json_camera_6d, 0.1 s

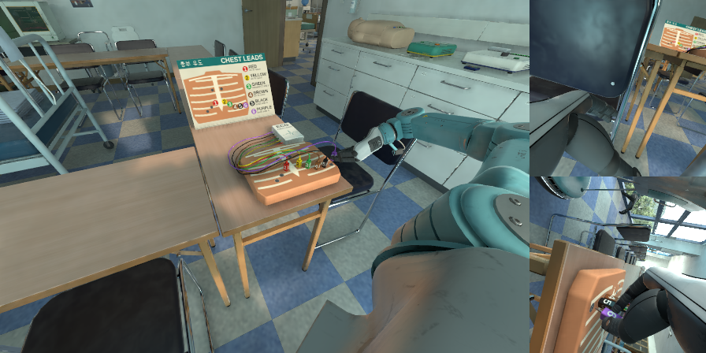R 237 -70 656, -66 8 75, -60 53 -59, 1, tips 19 36 124, 16 59 125, 7 46 62. L -118 546 316, 51 -2 86, 78 43 -45, 96, tips 15 12 123, 21 -106 124, 4 -106 125. Base. Head -48 42. Camera 1186, 0 -74 -67
{"right": {"position": [0.237, -0.070, 0.656], "rotation": [0.445, 0.842, 0.304, -0.604, 0.533, -0.592], "gripper": 0.001, "thumb": [0.019, 0.036, 0.124], "index": [0.016, 0.059, 0.125], "middle": [0.007, 0.046, 0.062]}, "left": {"position": [-0.118, 0.546, 0.316], "rotation": [0.358, -0.905, -0.231, 0.785, 0.426, -0.451], "gripper": 0.096, "thumb": [0.015, 0.012, 0.123], "index": [0.021, -0.106, 0.124], "middle": [0.004, -0.106, 0.125]}, "base": [0.000, 0.000, 0.000], "head": [-0.837, 0.734]}

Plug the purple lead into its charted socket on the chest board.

{"right": {"position": [0.237, -0.068, 0.660], "rotation": [0.445, 0.842, 0.304, -0.605, 0.533, -0.592], "gripper": 0.000, "thumb": [0.019, 0.052, 0.118], "index": [0.019, 0.043, 0.118], "middle": [0.007, 0.046, 0.062]}, "left": {"position": [-0.118, 0.546, 0.316], "rotation": [0.358, -0.905, -0.231, 0.785, 0.426, -0.451], "gripper": 0.096, "thumb": [0.015, 0.012, 0.123], "index": [0.021, -0.106, 0.124], "middle": [0.004, -0.106, 0.125]}, "base": [0.000, 0.000, 0.000], "head": [-0.837, 0.734]}
